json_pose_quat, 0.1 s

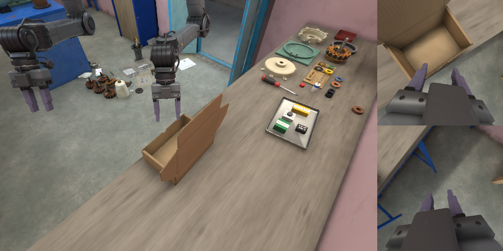R 501 -191 950, 46 10 -88, 20 -98 0, 36. L 461 227 901, 47 8 -88, 18 -98 1, 62. Base. Camera 917 328 1409, -64 -3 -77, -8 100 2
{"right": {"position": [0.501, -0.191, 0.950], "rotation": [0.026, -0.965, -0.096, -0.242], "gripper": 0.036}, "left": {"position": [0.461, 0.227, 0.901], "rotation": [0.017, -0.964, -0.090, -0.248], "gripper": 0.062}, "base": [0.000, 0.000, 0.000]}

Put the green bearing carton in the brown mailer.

{"left": {"position": [0.427, 0.277, 0.902], "rotation": [0.023, -0.962, -0.121, -0.243], "gripper": 0.063}}
